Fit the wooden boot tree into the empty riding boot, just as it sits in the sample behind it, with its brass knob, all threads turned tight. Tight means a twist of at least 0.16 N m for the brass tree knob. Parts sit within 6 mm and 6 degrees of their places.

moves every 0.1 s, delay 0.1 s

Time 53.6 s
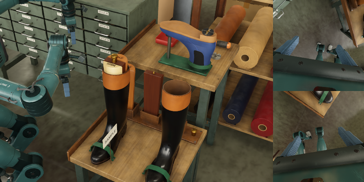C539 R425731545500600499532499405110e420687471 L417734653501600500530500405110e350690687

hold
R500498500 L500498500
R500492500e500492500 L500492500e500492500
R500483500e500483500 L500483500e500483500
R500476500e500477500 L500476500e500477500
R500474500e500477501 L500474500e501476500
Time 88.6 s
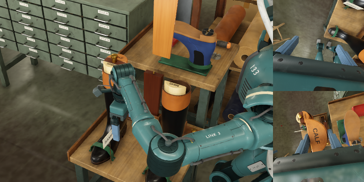C539 R533643578458588522546500589051e620622591 L491710465500600501540500592110e519666395

R521500448499499501500e506489492
R517505446e501488490
R514507448e496487488
R511507454e494487487
R508506464e494490489
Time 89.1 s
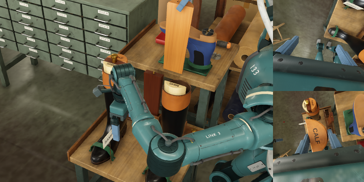C539 R543645552458588521546501589051e623616587 L491710465500600501540500592110e519666395

R506503475500499500500e496493491
R504500486e498496495
Re500498499
hold
hold
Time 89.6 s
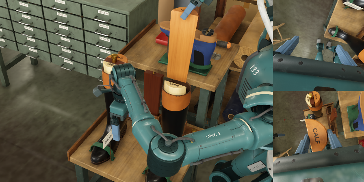C539 R545647543458588521545501589051e621612583 L491710465500600501540500592110e519666395

R502507499499500499500
R503517499498500498500
R503528499
R501536500e498508507
R501544500e496509507
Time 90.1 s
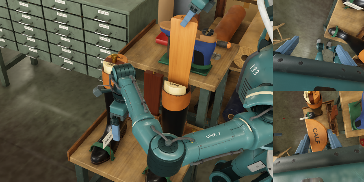C539 R546656543459589519545501589051e620615586 L491710465500600501540500592110e519666395

R501549501e493512508
R501552501e490512507
R501552501e487513505
R502553500e485514505
R501552501e483514503
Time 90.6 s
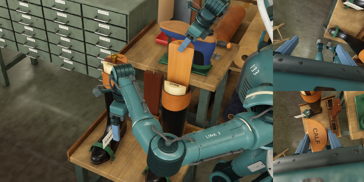C539 R546684543459589519545502589051e616621590 L491710465500600501540500592110e519665395

R501551501e480515501
R501549501501501499500e478515501
R502541500e479515500
R502532500e484513500
R502524500e488510500
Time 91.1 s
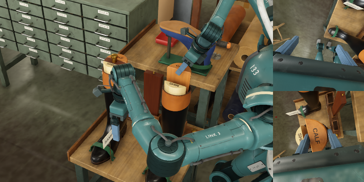C539 R546709544459589520546501589051e606629591 L491710465500600501540500592110e519666395

R501518500e490508499
R501515500e491507499
R501514500e492506499
R501508501e495503499
Re497499497
